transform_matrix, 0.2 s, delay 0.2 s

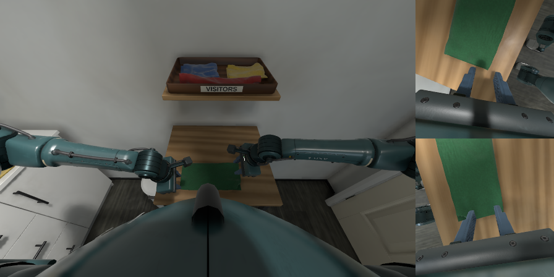R 405 -122 90, 25 26 -93, 96 2 26, 36. L 346 118 82, 22 -18 -96, -97 -11 -20, 36. Base. Head 0 48. Camera 108 0 596, 67 0 -74, 0 -100 0
right matrix: -0.083 0.965 0.249 0.405 0.966 0.016 0.258 -0.122 0.245 0.262 -0.933 0.090; gripper: 0.036
left matrix: 0.072 -0.974 0.215 0.346 -0.978 -0.112 -0.177 0.118 0.197 -0.197 -0.960 0.082; gripper: 0.036
base: 0.000 0.000 0.000
head: 0.001 0.838

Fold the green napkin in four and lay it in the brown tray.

right matrix: 0.192 0.963 0.189 0.421 0.946 -0.233 0.226 -0.119 0.262 0.135 -0.956 0.095
left matrix: 0.354 -0.923 0.154 0.344 -0.910 -0.377 -0.174 0.114 0.219 -0.078 -0.973 0.085
head: 0.003 0.836
